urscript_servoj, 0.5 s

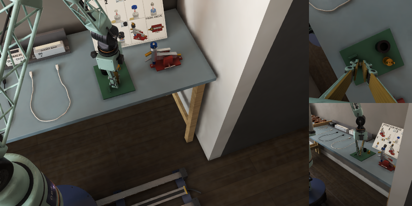R joints -41 41 118 0 21 -108, 538 433 35, 0 0 -100, 52 86 0, 16. Torso joints 156. Base. Camera 467 -473 1210, 16 52 -84, 95 -31 -1
servoj([-0.7071, 0.7118, 2.0669, -0.0073, 0.3644, -1.8826])
rq_move(232)
set_torso([0.156])
set_base([0.000, 0.000, 0.0000])

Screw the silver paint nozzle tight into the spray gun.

servoj([-0.7033, 0.6524, 2.0485, -0.0057, 0.4408, -1.9054])
rq_move(242)
